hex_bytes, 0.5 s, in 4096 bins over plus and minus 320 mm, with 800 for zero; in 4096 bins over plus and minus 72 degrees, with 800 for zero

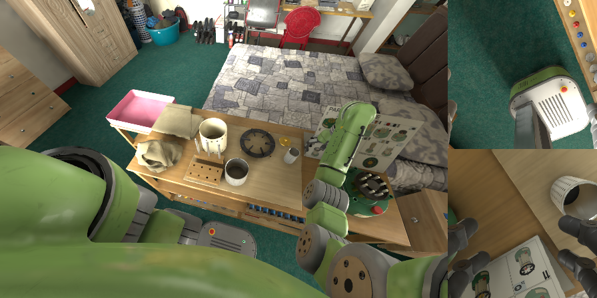R 447 615 365, 1 100 -1, -68 1 74, 73, tips 18 -48 147, 18 41 146, -18 43 147, -18 -41 146. L -496 731 117, 0 100 0, 70 0 71, 126, tips 18 74 147, 18 -74 147, -18 -74 147, -18 74 147. Base. Camera 781, 0 85 53, 100 0 0

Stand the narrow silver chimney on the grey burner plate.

85A9BE8C38018037C96458008057FC8008288028008238038007D48028037FF802800800800000800800800800800800800800800800800800800800800
